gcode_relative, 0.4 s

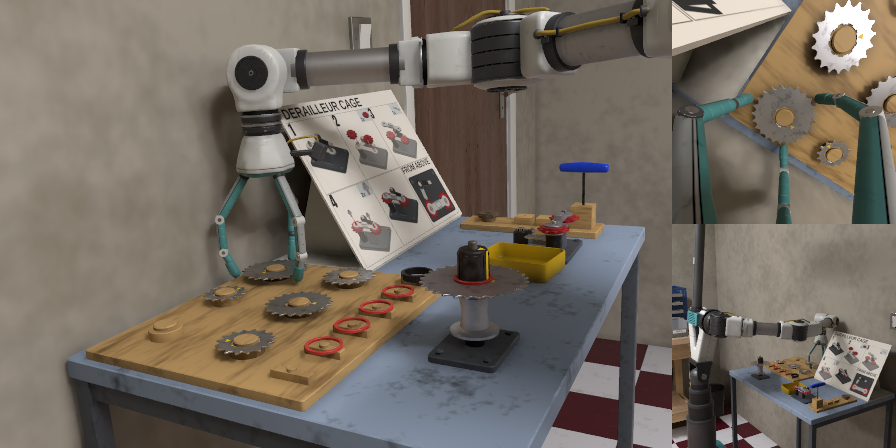R 709 -196 30, 0 0 -100, -15 99 0, 105, tips 0 -59 199, 51 29 200, -51 29 199. Camera 110 588 322, 51 -83 -23, -86 -51 -7

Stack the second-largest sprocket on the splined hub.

G91 G1 X0.0 Y0.0 Z0.0 A0.0 B0.0 C0.0 S94.6
M100 (thumb) 0.0 5.2 0.0
M100 (index) -4.3 -2.1 0.0
M100 (middle) 5.3 -2.1 0.0
